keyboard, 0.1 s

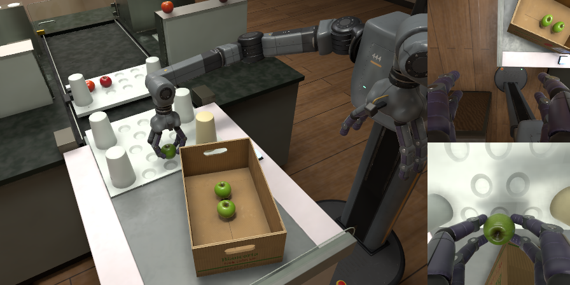R -217 878 984, -3 99 -10, 88 8 48, 44, tips 23 -31 175, 22 33 175, -22 31 175, -22 -30 175. L 371 534 587, 0 100 0, -48 0 88, 151, tips 22 88 176, 22 -88 176, -22 -88 176, -22 88 176. Camera 958, -3 65 76, 100 4 0

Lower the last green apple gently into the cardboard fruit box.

R> d1 r10 w1 x15
